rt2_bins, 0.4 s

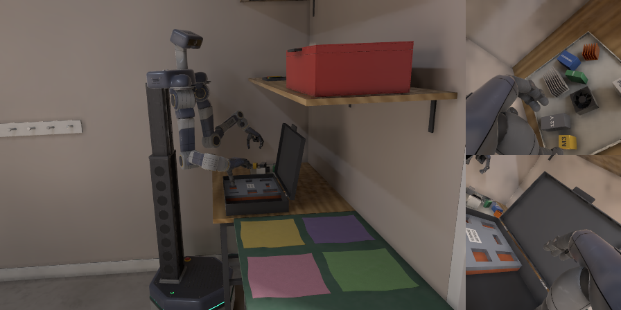R 354 -301 203, 29 44 -85, 47 70 53, 96, tips 15 -12 123, 21 106 124, 4 106 125, -13 107 122, -28 104 102. L 379 441 168, -2 0 -100, -99 -14 2, 60, tips 15 -9 125, 23 -84 126, 6 -84 125, -10 -40 66, -22 -39 60. Base. Camera 544 -1938 721, -13 96 -25, 99 12 -4

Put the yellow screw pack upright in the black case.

0 128 128 128 128 128 128 0 128 128 128 128 128 128 128 128 128 128 128 128 128 128 128 128 130 127 129 127 140 130 128 123 128 128 136 128 128 132 128 128 128 128 128 128 128 128 128 128
